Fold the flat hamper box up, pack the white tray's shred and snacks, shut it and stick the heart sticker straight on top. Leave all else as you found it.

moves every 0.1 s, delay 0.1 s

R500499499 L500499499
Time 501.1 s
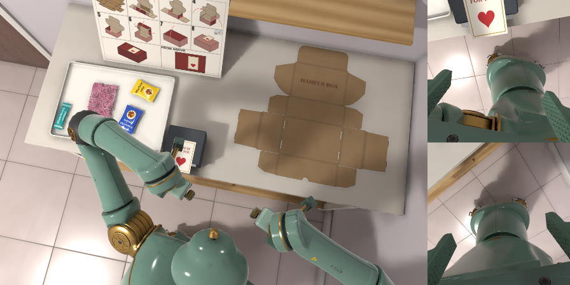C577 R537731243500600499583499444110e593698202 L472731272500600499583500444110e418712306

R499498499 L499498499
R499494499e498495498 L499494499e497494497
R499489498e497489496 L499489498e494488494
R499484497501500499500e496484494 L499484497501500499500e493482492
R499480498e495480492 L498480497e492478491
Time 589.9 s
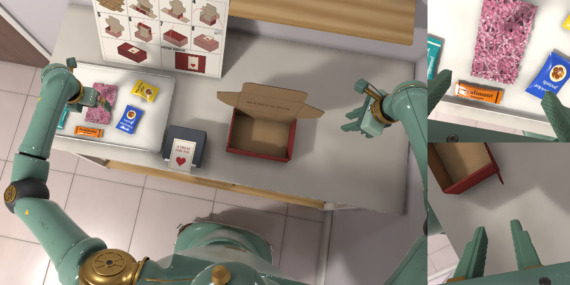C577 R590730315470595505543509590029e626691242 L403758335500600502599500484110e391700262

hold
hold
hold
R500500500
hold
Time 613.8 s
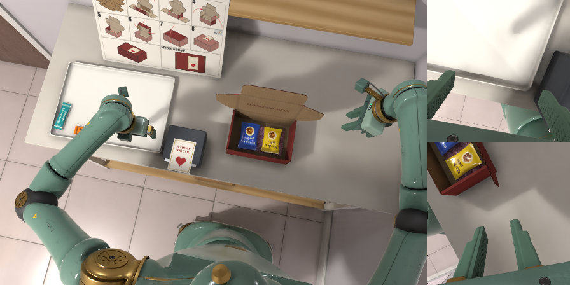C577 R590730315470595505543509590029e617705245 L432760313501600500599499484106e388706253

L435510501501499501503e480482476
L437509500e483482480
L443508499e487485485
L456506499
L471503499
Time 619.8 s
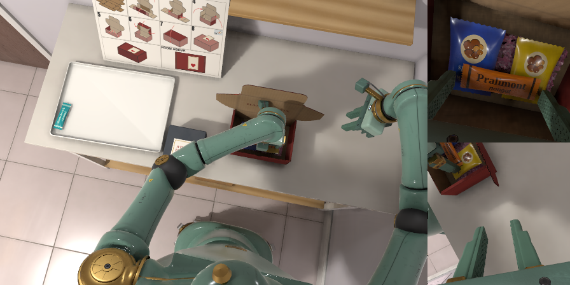C577 R590730315470595505543509590029e617705245 L536772308500600500598500481101e470720278

hold
hold
L499477499
L495455499500498500500
L481451502501491501500
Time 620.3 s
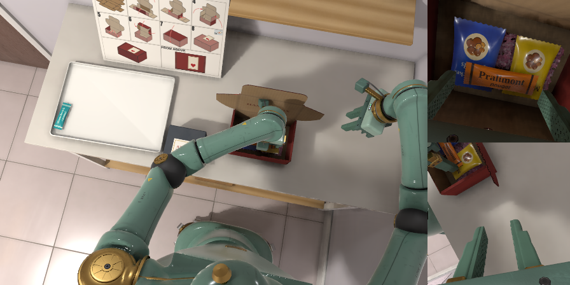C577 R590730315470595505543509590029e617705245 L535763308500600500598500482101e469717280

L464462504502483502503
L448477507502479502500
L437488508502478502500
L433496508502478502500e440496502
L432500508502479502500e441497495
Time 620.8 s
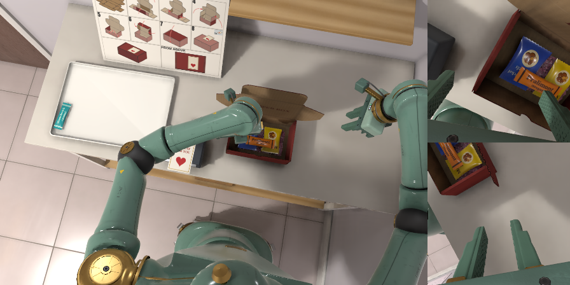C577 R590730315470595505543509590029e617705245 L509752312497600505598502517104e444713286

L432503509502481502500e444497490
L431504509502482502500e446496486
L432506508501482502500e448497483
L433507509501483502503e452496480
L432507510502483502500e455494477
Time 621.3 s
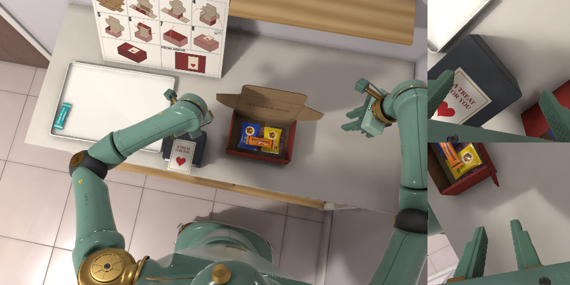C577 R590730315470595505543509590029e617705245 L474755317492599507587503549107e416712278

L433506509502484502500e458492475
L432507509502484502500e461491475
L433508509502484502500e465490475
L433508510503484502500
L434507510503485502500
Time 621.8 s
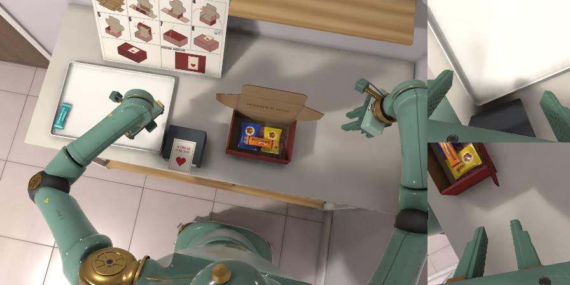C577 R590730315470595505543509590029e617705245 L439759322488599507570503572107e396707265

L433507510502485502500
L434507510502485502500
L434507510503485501500
L434507509503485501500
L434507509502484502500
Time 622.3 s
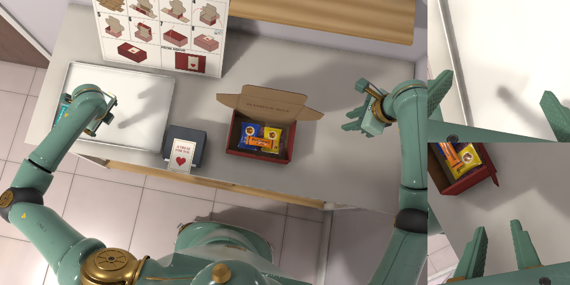C577 R590730315470595505543509590029e617705245 L404764327484598507547502588107e386700256

L436506509502484502500
L448505508502487501500
L463504505502491501500
L481502502
L494501500501498501500
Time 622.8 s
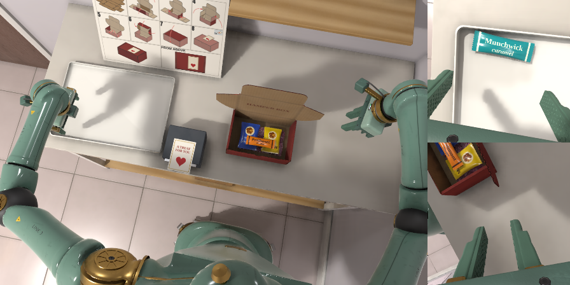C577 R590730315470595505543509590029e617705245 L381766330481598505528500596107e385698256

L500500500
hold
hold
hold
L483510506500501500495
L468520511500502500500
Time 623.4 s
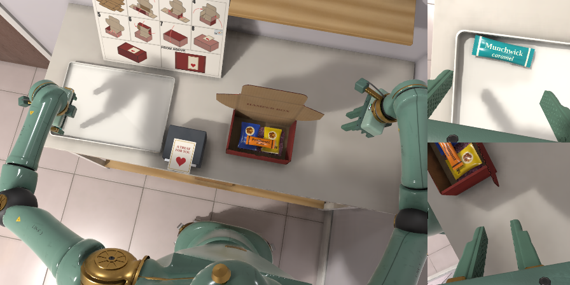C577 R590730315470595505543509590029e617705245 L380767330480598506528500596107e386699257

L475524508
L490522503
L499519500
L500515499
L500508500
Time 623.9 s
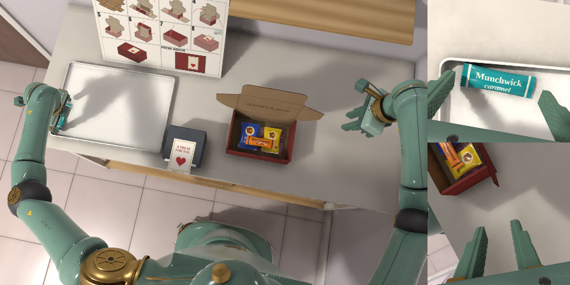C577 R590730315470595505543509590029e617705245 L372778333481598506529500596102e392705260

L500503500
hold
L500499499500500501474
hold
L500500500500500500500
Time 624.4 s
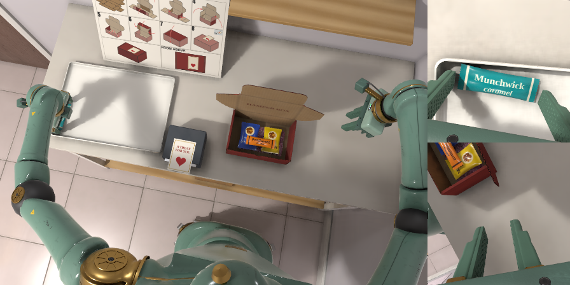C577 R590730315470595505543509590029e617705245 L372780333480598506529500596093e392705260

hold
L500498500
L500488499
L500477499
L500471499
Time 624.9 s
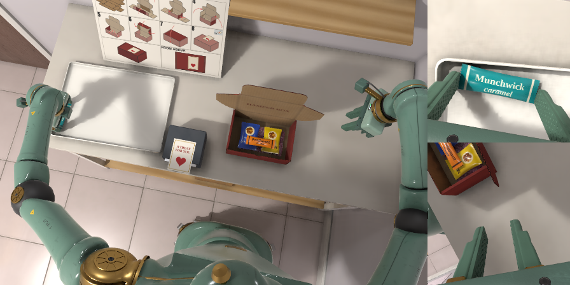C577 R590730315470595505543509590029e617705245 L372776333480598506529500596092e390703259

L501473499
L500482499
hold
L500499500
hold
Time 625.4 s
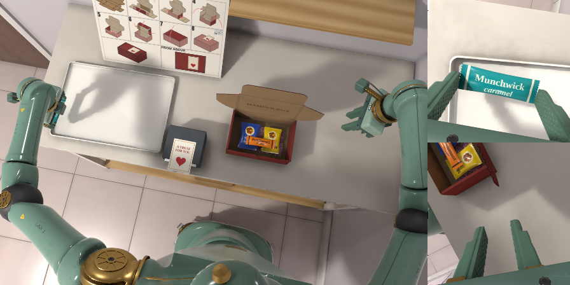C577 R590730315470595505543509590029e617705245 L372768333480598506529500596092e388700258

hold
hold
L527497496500507500500
L554494493500514500500
L568492490500515500500
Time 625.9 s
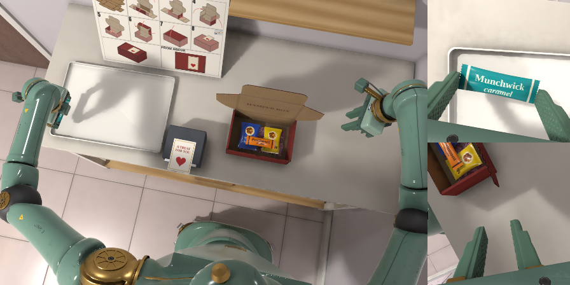C577 R590730315470595505543509590029e617705245 L386766331480598509541500591092e386699256

L568492489499513499500
L568493489499511499500
L567493490499510499500
L567492491499509499500
L567491490499508500500
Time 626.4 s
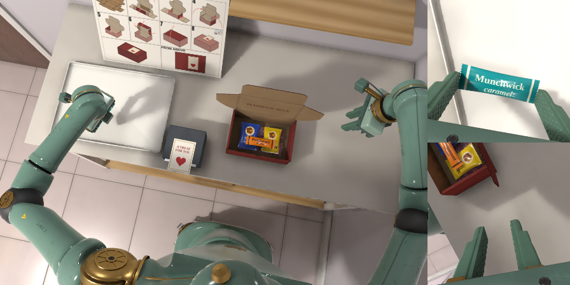C577 R590730315470595505543509590029e617705245 L417762327483598512556500583092e389703258

L567491491500508500500
L567491491500509500500
L567491491499509499500
L567490491499510499500e535514524
L566490492500511500500e538513524
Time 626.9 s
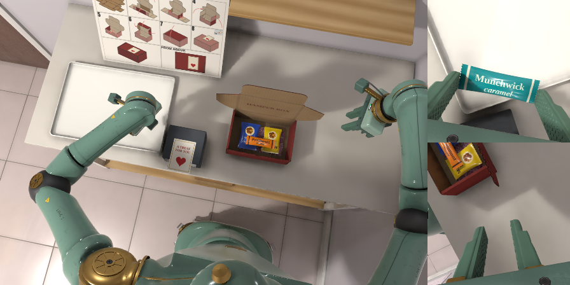C577 R590730315470595505543509590029e617705245 L452757323485598514569500573092e403710270

L566491492500512500500e541509525
L566491493500513500500e543506524
L566491493500514499500e546504522
L566491493500517499500e549504519
L567492493500519499500e551503515
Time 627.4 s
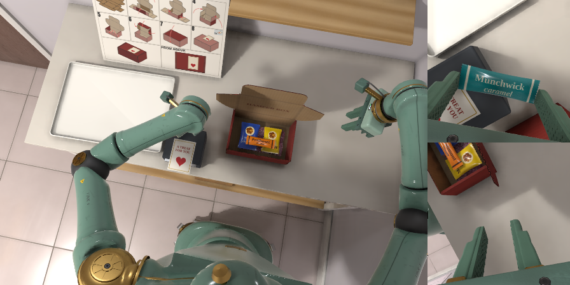C577 R590730315470595505543509590029e617705245 L486753319488598518585500553092e427713282

L568493493500521500500e554503511
L567494494501523500500e555504506
L568497494501527499500e555505501
L567500495501529499500e553505496
L562508495501531499500e549506491
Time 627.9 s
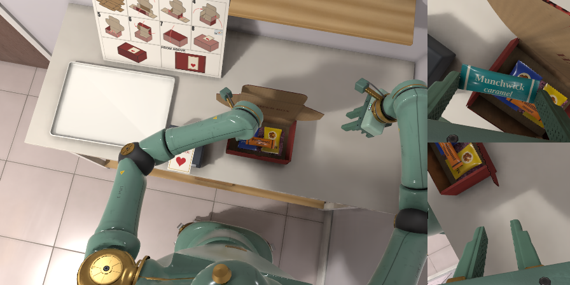C577 R590730315470595505543509590029e617705245 L522751316497598521599501511092e456715285

L553519496501530499500
L534534500501520499500
L515544503501509499500
L503542503
L499532502501501499514
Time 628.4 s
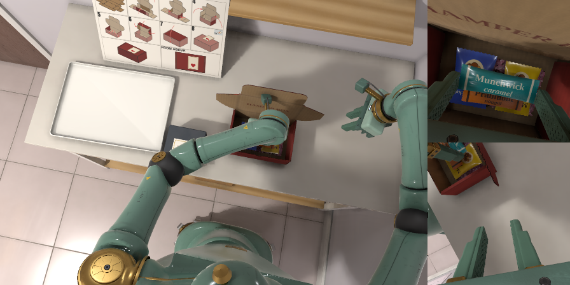C577 R590730315470595505543509590029e617705245 L538767316503598520598501482092e468719279

L498519501500500499509
hold
hold
hold
hold
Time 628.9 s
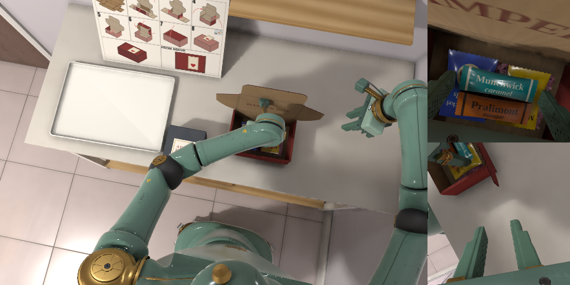C577 R590730315470595505543509590029e617705245 L538772316504598520598500481101e468720278

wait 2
R477497513503491497504e482502515 L499478499
R456494524507484495500e466501528 L498456499501502500494
R456494522506486496500e468500524 L492446500503510497500
R473497512503493498500 L485447499504518494486
R489499504502497499500 L475451499506527491500
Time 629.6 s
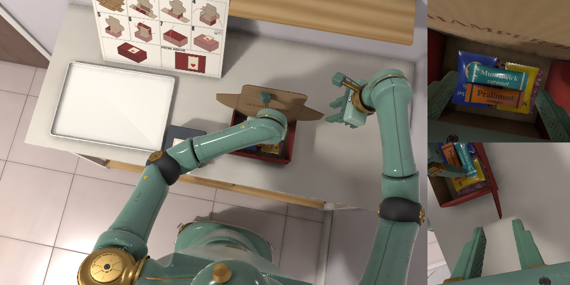C577 R575728322473596507527501596033e606705254 L535753316511597523595496469086e461717282

L465457501508533489489
L455465504509535488500
R498499500 L449470508510536488487
L446477514510536488500e438503482
L447483519509536489486e449502480
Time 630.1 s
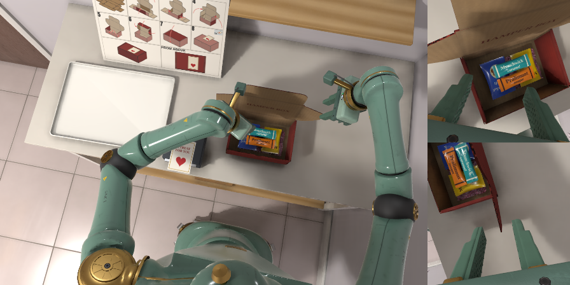C577 R574728323474596508526500596033e605705254 L515736318542588521562488423062e428718279

L455491525509536489500e467501485
L464498530509535488488e486500493
L480508531509534488500
L494514529509532489500
L501513520507523493500
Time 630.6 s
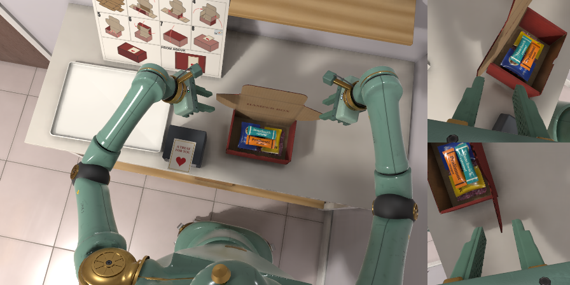C577 R574728323474596508527500596033e605705254 L497736332567574497502494400036e424718277

L503509510504513496500
L502504503
R500499499 L501501501501501500497
L500499500501500500497
hold
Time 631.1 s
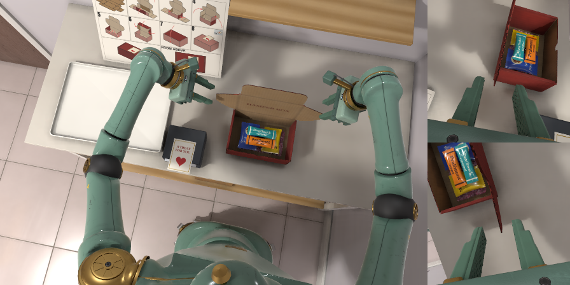C577 R574728323474596508526500596033e605705254 L498739337570570488484500401033e428717280

hold
hold
R496510500500502500497 L507508499500501501497
R493520501500503500493 L514515499500503501493
R492523502 L517517498
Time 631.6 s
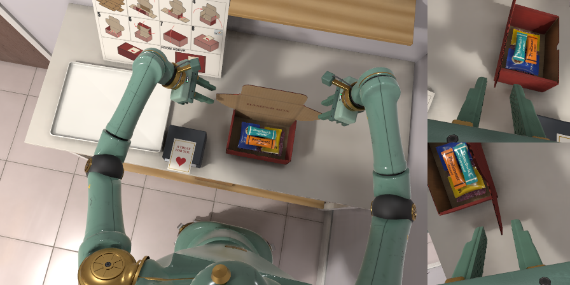C577 R573732323474596508529500596026e603708253 L501742336570571487482500402026e431718280

R494519501500501500487 L514514497500501500487
R496512499 L509508497
R498504498500500500487 L503502498501500500487
hold
R499499498500502500500 L499500497500497500500
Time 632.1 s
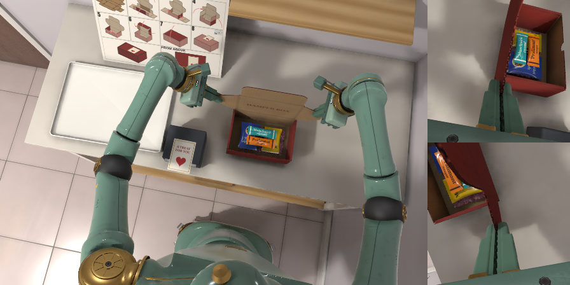C577 R571738323474596508529500596001e602711252 L505746335569571487481500402001e434720279

R497499494501513500500 L500500492500486500500
R495499490502524500500e507513486 L500500487501474499500e479526468
R493499488502530500500e507514485 L501500483502468499500e480530461
R492500489502532501500e506512486 L503500483502466499500e486527461
R492501490502532501500e506509488 L505501484502466498500e495525464
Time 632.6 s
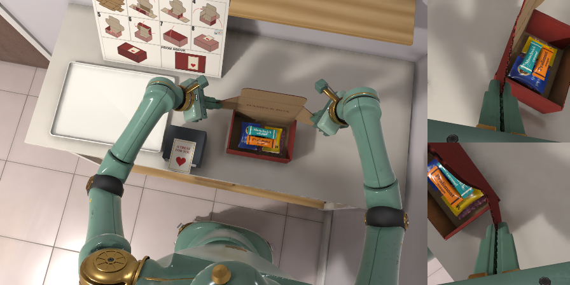C577 R569738319480596520564498576001e605716246 L505746330568570519525502403001e425731265

R491500491502532501500e503507491 L507501484501466498500e506525465
R490500491502532501500e501505495 L509501484501466497500e519526466
R489500493502531501500e498504498 L510501486501467497500e531525467
R489501495502531502500e496503501 L511501488501467497500
R488501496502531502500e493502503 L512502490501466497500
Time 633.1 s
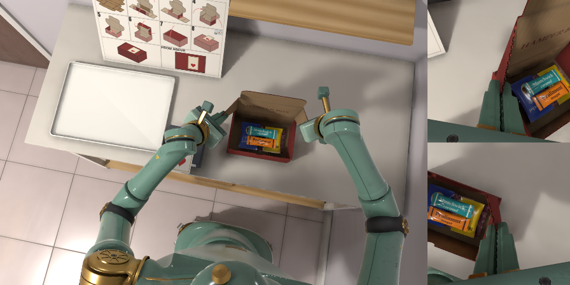C577 R564738315494595532596497529001e605719244 L509747323546567558577503436001e437744247

R488501496503530502500e492502503 L512502491502467496500
R489501496505529502500e491504503 L512503492503469496500
R488502496507528502500e490507501 L511504492505471496500
R489504494509526502500 L509506492507474495500e528502478
R492508489516516500500 L505509491515484494500e495503483
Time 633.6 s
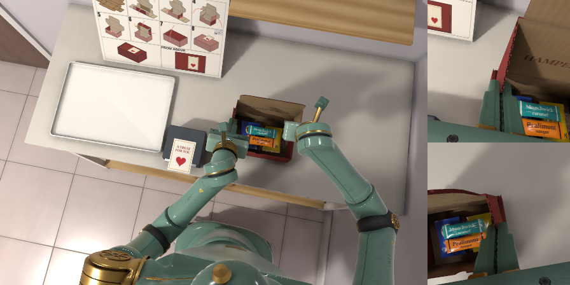C577 R558740313510591541597500476001e600722245 L515748318511559580599499487002e460748232

R496513484524505497500 L500514489523495495500e464504487
R498516482528498494500 L496517489528502496500e450502492
R499516483526495492517 L496517490527505498500e455499497
R499511489516495494500 L497512494517505499500
R499505496506497498500 L499506497506502500500
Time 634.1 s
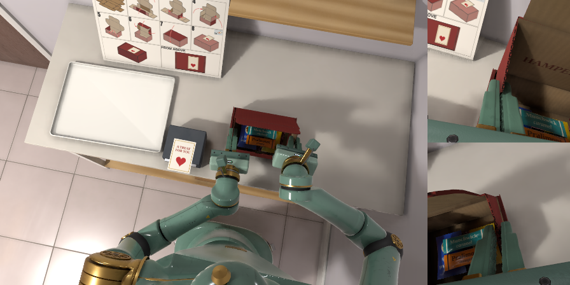C577 R556747305516566573597503477018e608729228 L514755314514521597599497486001e441749229

hold
R500499498
R499494492
R497488487
R496485484
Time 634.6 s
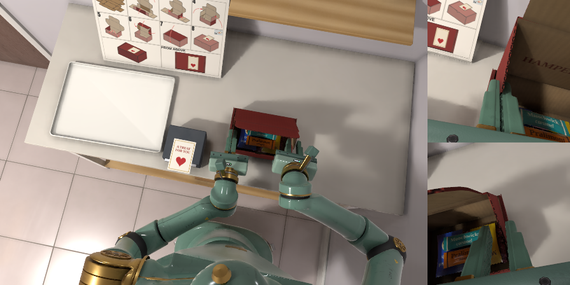C577 R556744302515566574597503478018e608730227 L514755314514521597599497486001e441749229

R498486485498499499500e498503498
R506490489490492494500e506493505
R516494495482484488503e513484512
R520495498477479485500e515478517
R519494500477478485506e513475520
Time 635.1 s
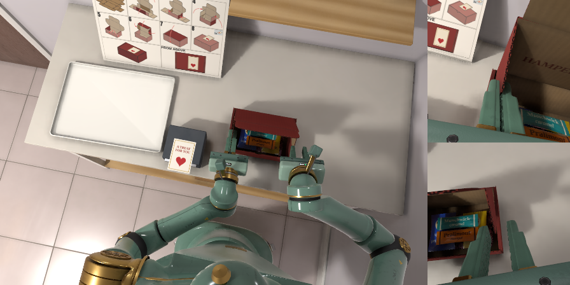C577 R560740298512578561599486498021e612725230 L514755314514521597599497486001e441749229

R515489504480476486500e511473521
R511485508483473487508e508473521
R506481512485470488500e505475521
R503479515487468490509e501477521
R502478516488468491500e498478521
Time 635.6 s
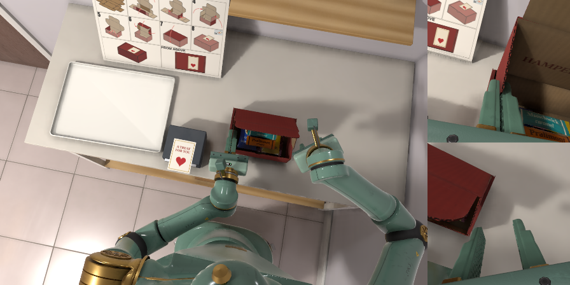C577 R565732302507591541580471552044e615712240 L514755314514521597599497486001e441749229

R502478516489468491508e495478521
R501477516489468491500e493477522
R499478516490469491506e492474523
R493481515491473492500e491472523
R485484514493478494500e488471523
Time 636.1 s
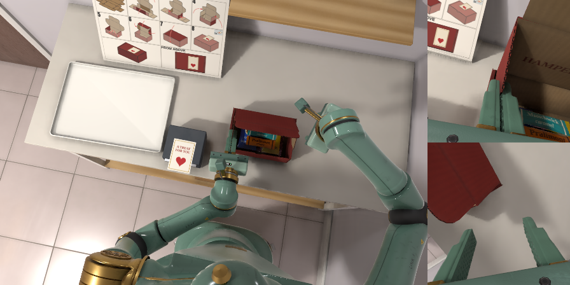C577 R565721311503597525535475591058e612699252 L514755314514521597599497486001e441749229

R475489513495485496500
R465493512497490497500
R455496511
R453498510
R469499506
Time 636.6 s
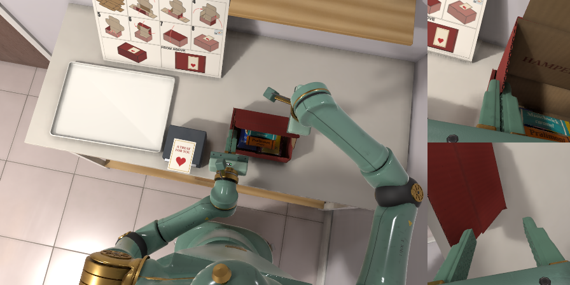C577 R546718317504598520518480596058e597691264 L514755314514521597599497486001e441749229

R488500502e489503503 L500499500
hold
R501500499
R500501498
R497507489498499500500
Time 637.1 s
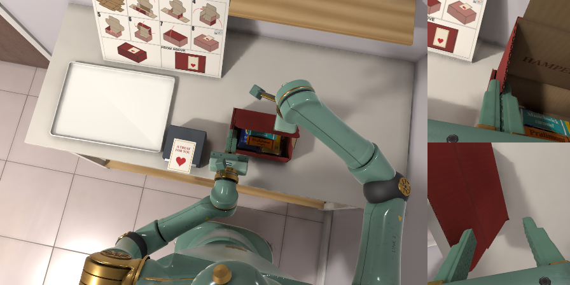C577 R543718317504598521518479596058e595692264 L514755314514521597599497486001e441749229

R496515480497499501500
R496520478495500501500
R496524480494500501503
R496528485493499501503e499518494
R498530490492500502500e495521494
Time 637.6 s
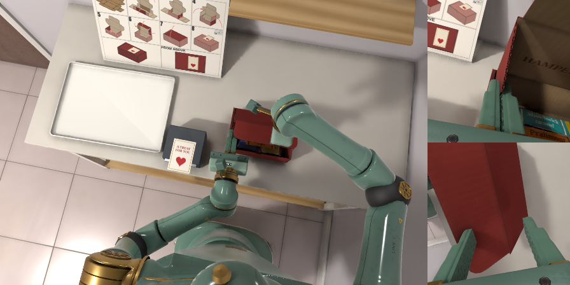C577 R541729308502599512517488598060e597697262 L514755314514521597599497486001e441749229

R500528498491500502500e492518496
R502525505491500502491e489514498
R503522510
R503518513500500499488
R502513511505500498500
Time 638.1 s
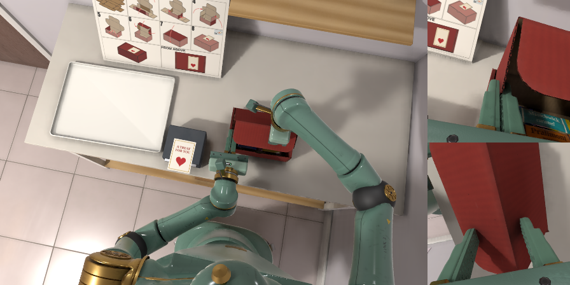C577 R542741311500600501518499598041e592705260 L514755314514521597599497486001e441749229

R502509507509500498490
R502505505512500498500
R501504504513500498490
R501502504514500497500
R500502504513499497500
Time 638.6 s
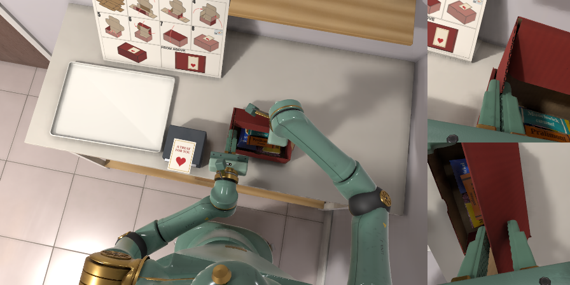C577 R542743314504598521518478596023e593711256 L514755314514521597599497486001e441749229

R500501503508499498500e500510494
L500499499501500500514
L500499499501500500513
hold
hold
